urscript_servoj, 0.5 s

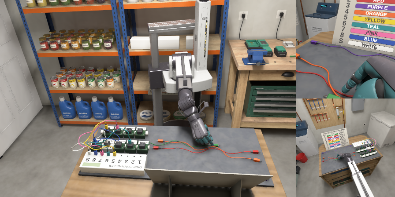R joints 9 92 110 32 -54 4, 766 8 43, 12 56 -82, 98 -20 0, 7, tips 15 29 122, 15 66 123, 6 36 87, -8 31 78, -19 32 71. Torso joints 555. Base. Camera 1678 -335 925, -84 4 -54, 9 99 -7
servoj([0.1607, 1.6109, 0.110, 0.5641, -0.9355, 0.0732])
rq_move(237)
set_thumb([0.015, 0.029, 0.122])
set_index([0.015, 0.066, 0.123])
set_middle([0.006, 0.036, 0.087])
set_ring([-0.008, 0.031, 0.078])
set_little([-0.019, 0.032, 0.071])
set_torso([0.555])
set_base([0.000, 0.000, 0.0000])

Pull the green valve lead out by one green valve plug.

servoj([0.1383, 1.5829, 0.112, 0.5653, -0.8995, 0.0770])
rq_move(236)
set_index([0.015, 0.067, 0.123])
set_little([-0.018, 0.033, 0.071])
set_base([0.000, 0.000, 0.0001])
